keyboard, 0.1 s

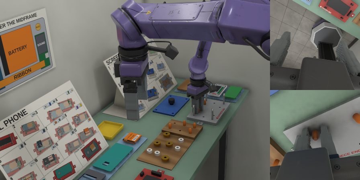R 221 775 1391, 0 100 0, 72 0 70, 24. L -24 408 778, 0 100 0, 21 0 98, 94. Base. Camera 803, -3 43 90, 100 7 0

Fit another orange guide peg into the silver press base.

R> r10
